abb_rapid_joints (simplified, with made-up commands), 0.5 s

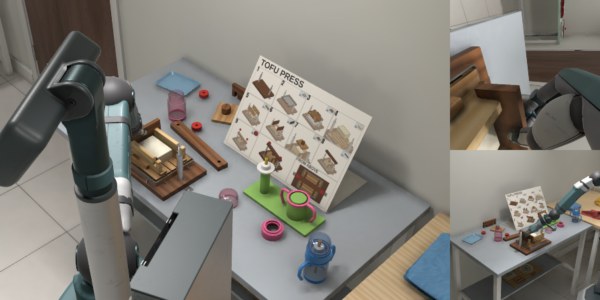R joints 65 62 80 -17 -56, 350 -680 910, -26 -62 -74, 91 -41 2, 7, tips 15 37 125, 21 58 126, 4 59 125. Torso joints 719. Base. Camera -414 675 2137, 26 -72 -65, -94 -35 1
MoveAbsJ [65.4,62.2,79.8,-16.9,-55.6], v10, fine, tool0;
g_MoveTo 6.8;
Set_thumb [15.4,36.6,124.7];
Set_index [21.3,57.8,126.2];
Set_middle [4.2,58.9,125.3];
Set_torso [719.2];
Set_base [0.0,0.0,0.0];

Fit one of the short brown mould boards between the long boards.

MoveAbsJ [65.4,63.8,78.9,-17.6,-55.6], v20, fine, tool0;
g_MoveTo 0.0;
Set_thumb [18.7,54.5,118.0];
Set_index [20.4,45.1,121.9];
Set_middle [4.5,53.4,122.8];
